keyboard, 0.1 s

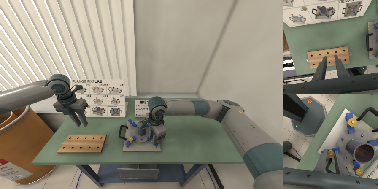R 67 536 298, 0 100 0, -42 0 91, 26. L -341 452 342, 0 100 0, 100 0 0, 29. Base. Head 0 35. Camera 748, 0 58 81, 100 0 0

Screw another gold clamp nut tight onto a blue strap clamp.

R> x10
